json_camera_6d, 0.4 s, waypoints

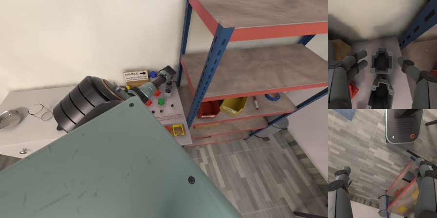R 262 533 485, 1 54 84, -63 -65 42, 126, tips 0 -75 146, 12 74 147, -12 74 147. L 42 -232 990, 4 -3 100, 100 6 -4, 61, tips 0 39 146, 12 -38 146, -12 -38 146. Base. Head 51 57. Camera 795, 0 -54 -84
{"right": {"position": [0.262, 0.533, 0.485], "rotation": [-0.780, 0.530, -0.334, -0.626, -0.655, 0.423], "gripper": 0.126, "thumb": [0.000, -0.075, 0.146], "index": [0.012, 0.074, 0.147], "middle": [-0.012, 0.074, 0.147]}, "left": {"position": [0.042, -0.232, 0.990], "rotation": [0.059, -0.998, -0.028, 0.997, 0.060, -0.040], "gripper": 0.061, "thumb": [0.000, 0.039, 0.146], "index": [0.012, -0.038, 0.146], "middle": [-0.012, -0.038, 0.146]}, "base": [0.000, 0.000, 0.000], "head": [0.894, 1.000]}

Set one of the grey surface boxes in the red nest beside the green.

{"right": {"position": [0.262, 0.533, 0.485], "rotation": [-0.780, 0.530, -0.333, -0.626, -0.655, 0.423], "gripper": 0.126, "thumb": [0.000, -0.075, 0.146], "index": [0.012, 0.074, 0.147], "middle": [-0.012, 0.074, 0.147]}, "left": {"position": [0.042, -0.211, 1.024], "rotation": [0.058, -0.998, -0.030, 0.997, 0.059, -0.042], "gripper": 0.061, "thumb": [0.000, 0.040, 0.146], "index": [0.012, -0.038, 0.146], "middle": [-0.012, -0.038, 0.146]}, "base": [0.000, 0.000, 0.000], "head": [0.892, 1.000]}
